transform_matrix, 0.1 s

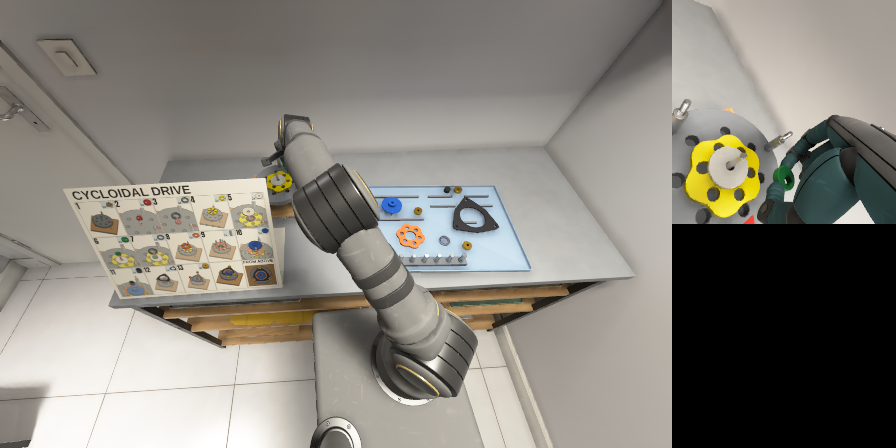R 587 238 137, 0 0 -100, 94 34 0, 7, tips 15 25 90, 15 52 91, 5 38 53. Base. Head -6 57. Camera 10 152 690, 55 -6 -83, -10 -99 0
matrix: -0.343 0.939 -0.005 0.587 0.939 0.343 0.004 0.238 0.006 -0.003 -1.000 0.137; gripper: 0.007; thumb: 0.015 0.025 0.090; index: 0.015 0.052 0.091; middle: 0.005 0.038 0.053
base: 0.000 0.000 0.000
head: -0.103 0.987

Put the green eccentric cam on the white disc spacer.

matrix: -0.343 0.939 -0.001 0.586 0.939 0.343 0.006 0.271 0.006 0.001 -1.000 0.130; gripper: 0.000; thumb: 0.015 0.028 0.089; index: 0.016 0.047 0.090; middle: 0.005 0.037 0.053
